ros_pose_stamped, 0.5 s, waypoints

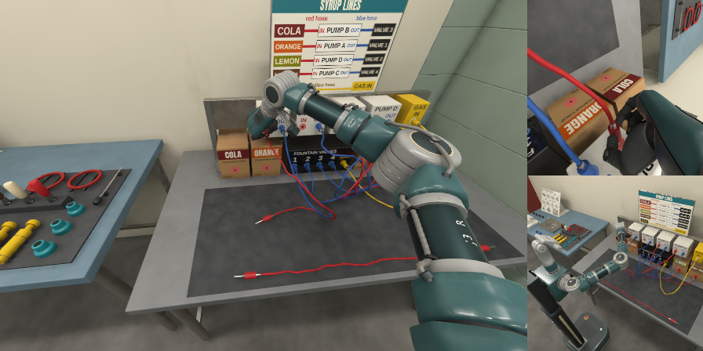R 747 -84 229, 67 -33 -66, -2 88 -47, 5, tips 18 32 107, 18 60 109, 6 45 62, -10 43 56, -22 42 51. Base. Head -6 41. Camera 137 -10 567, 75 -8 -66, -10 -99 0
pose: {position: {x: 0.7471, y: -0.0844, z: 0.2293}, orientation: {x: -0.097, y: 0.906, z: -0.221, w: 0.347}}
gripper: {position: 0.0053}
thumb: {thumb_x: 0.0183, thumb_y: 0.0320, thumb_z: 0.1074}
index: {index_x: 0.0180, index_y: 0.0598, index_z: 0.1086}
middle: {middle_x: 0.0062, middle_y: 0.0448, middle_z: 0.0623}
ring: {ring_x: -0.0098, ring_y: 0.0429, ring_z: 0.0560}
little: {little_x: -0.0219, little_y: 0.0418, little_z: 0.0506}
base: {forward: 0.0000, left: 0.0000, turn_left: 0.000}
head: {pan: -0.104, tilt: 0.716}

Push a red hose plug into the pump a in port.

pose: {position: {x: 0.7592, y: -0.0850, z: 0.2286}, orientation: {x: -0.099, y: 0.903, z: -0.221, w: 0.355}}
gripper: {position: 0.0000}
thumb: {thumb_x: 0.0194, thumb_y: 0.0558, thumb_z: 0.0915}
index: {index_x: 0.0240, index_y: 0.0363, index_z: 0.0904}
ring: {ring_x: -0.0099, ring_y: 0.0427, ring_z: 0.0559}
little: {little_x: -0.0215, little_y: 0.0418, little_z: 0.0505}
base: {forward: 0.0000, left: -0.0001, turn_left: 0.000}
head: {pan: -0.104, tilt: 0.717}
